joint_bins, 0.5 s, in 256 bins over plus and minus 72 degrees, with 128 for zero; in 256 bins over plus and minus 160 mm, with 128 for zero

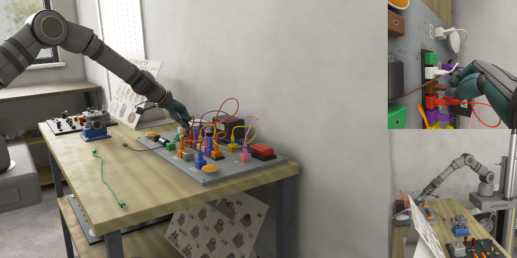R joints -17 46 -6 83 -55 8 23, 658 89 69, 28 -42 -86, 85 53 2, 0, tips 10 36 104, 14 45 106, 5 38 53. Torso joints 579. Base. Camera 137 -942 378, 45 85 -26, 87 -48 -6

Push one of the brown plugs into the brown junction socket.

126 129 125 129 128 126 130 0 128 128 128 128 128 128 128 128 128 128 128 128 128
